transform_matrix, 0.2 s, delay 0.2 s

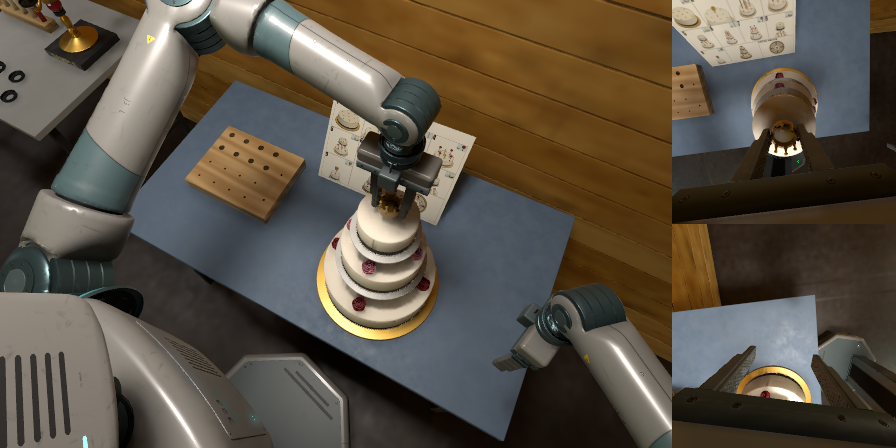R 554 -317 302, 0 1 -100, -100 0 0, 99. L 557 25 443, 0 0 -100, 26 -96 0, 48. Base. Camera 231 -172 1116, 30 33 -90, 69 -72 -3
right matrix: -0.004 -1.000 0.001 0.554 -1.000 0.004 0.006 -0.317 -0.006 -0.001 -1.000 0.302; gripper: 0.099
left matrix: 0.965 0.263 -0.002 0.557 0.263 -0.965 0.001 0.025 -0.001 -0.002 -1.000 0.443; gripper: 0.048
base: 0.000 0.000 0.000

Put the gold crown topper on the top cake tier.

right matrix: -0.004 -1.000 0.001 0.554 -1.000 0.004 0.004 -0.317 -0.004 -0.001 -1.000 0.302
left matrix: 0.965 0.263 -0.001 0.557 0.263 -0.965 0.001 0.025 -0.001 -0.002 -1.000 0.422; gripper: 0.043
